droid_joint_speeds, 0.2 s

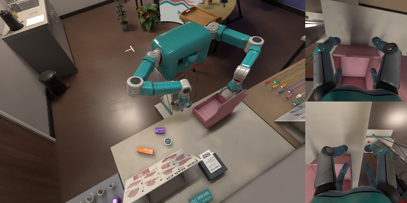R joints 90 72 -85 126 96 -76 -65, 376 -248 143, 0 0 -100, -72 70 0, 57, tips 0 -35 123, 35 0 123, 0 35 123, -35 0 123. L joints 83 39 -71 93 87 -89 -60, 478 110 124, 1 -1 -100, 64 77 0, 109, tips 0 55 123, 54 0 124, 0 -67 123, -68 0 121. Torso joints 401. Base. Camera 799 -632 1035, -53 21 -82, 51 85 -11

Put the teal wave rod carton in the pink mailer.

[0.00, 0.01, 0.00, 0.01, 0.00, 0.00, 0.00, 0.55, 0.000, 0.000, 0.000, 0.000, 0.000, 0.000, 0.000, 0.000, 0.000, 0.000, 0.000, 0.000, 0.00, 0.60, 0.24, 0.83, 0.26, -0.19, 0.45, 0.15, 0.000, 0.000, 0.000, 0.000, 0.000, 0.000, 0.000, 0.070, 0.020, 0.038, 0.000, 0.008, 0.000, 0.000, 0.000, 0.00]
